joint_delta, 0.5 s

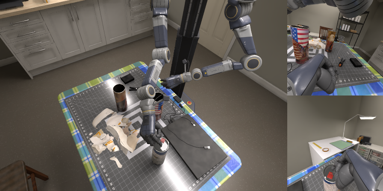R joints -13 49 27 41 21 -34 -6, 764 -79 221, 33 56 -76, 94 -22 25, 0, tips 21 44 80, 17 48 124, 6 43 75, -10 41 66, -22 38 60. L joints 44 38 -131 88 2 1 87, 254 -131 101, -40 -68 -62, -80 59 -13, 0, tips 21 -44 80, 18 -46 124, 6 -44 74, -10 -40 66, -22 -39 59. Torso joints 682. Camera 1061 -92 909, -62 -13 -77, -21 98 0

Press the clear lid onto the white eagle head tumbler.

R489486515639454389604500t501500501i500501501m500501500r500499500l500500500 L504498498503498498498500t500500501i499499500m500500500r500500501l500500500
